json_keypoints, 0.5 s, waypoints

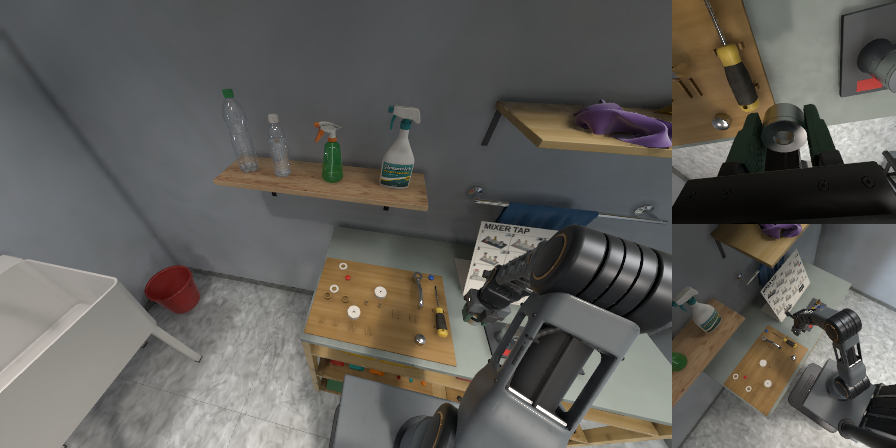R 424 -167 129, 0 1 -100, -3 -100 -1, 40. Base. Camera 21 184 808, 72 16 -68, 21 -98 0
{"arm": {"points": [423.8, -168.4, 248.6, 424.6, -136.7, 129.0, 422.7, -196.9, 128.2]}, "base": [0.0, 0.0, 0.000]}

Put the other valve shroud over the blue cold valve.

{"arm": {"points": [431.2, -363.7, 276.4, 431.5, -338.0, 156.5, 431.2, -387.7, 156.2]}}
